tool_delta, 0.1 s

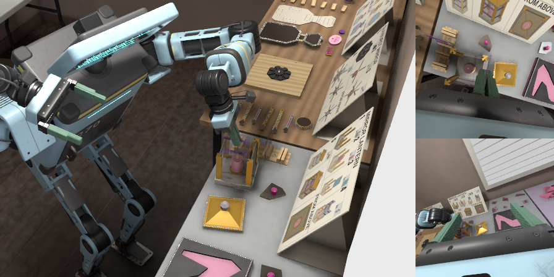R -265 716 839, 91 32 -25, -31 17 -93, 110. L 83 996 1067, 35 93 -10, -27 0 -96, 4. Base. Camera 1196, 0 68 73, 100 0 0

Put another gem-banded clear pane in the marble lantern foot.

R500500500 L497500507500500500496 B500500500
